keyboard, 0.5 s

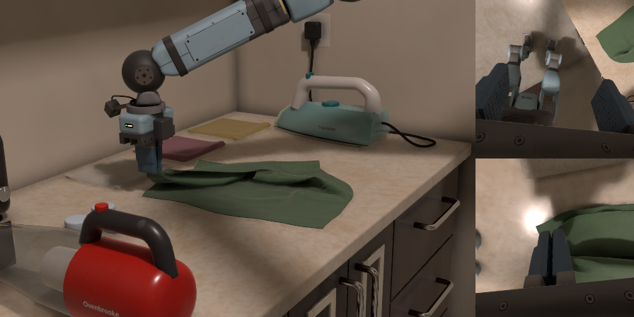R -169 387 1225, 0 100 0, 54 0 84, 2. L 89 -48 813, 0 100 0, -20 0 98, 94. Camera 440, -1 29 96, 100 2 0

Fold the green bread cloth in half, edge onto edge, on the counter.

R> a5 f28 s6 z15
